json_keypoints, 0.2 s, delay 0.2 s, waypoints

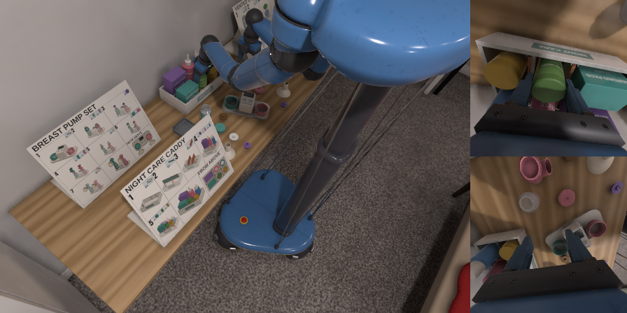R 431 -215 182, 0 0 -100, -100 0 0, 63. L 581 -60 96, 21 0 -98, 0 100 0, 57. Base. Camera -120 815 1131, 25 -49 -83, -81 -58 10
{"right": {"points": [430.8, -215.3, 302.1, 472.0, -215.1, 182.1, 389.4, -214.8, 182.1]}, "left": {"points": [555.2, -59.4, 212.8, 580.5, -21.0, 95.5, 580.7, -98.1, 95.7]}, "base": [0.0, 0.0, 0.000]}

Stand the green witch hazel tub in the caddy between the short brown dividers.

{"right": {"points": [430.1, -215.3, 302.4, 471.8, -214.9, 182.5, 389.1, -214.6, 182.2]}, "left": {"points": [554.5, -59.7, 199.9, 580.0, -18.9, 82.5, 580.1, -101.1, 82.8]}, "base": [0.0, -0.4, 0.000]}
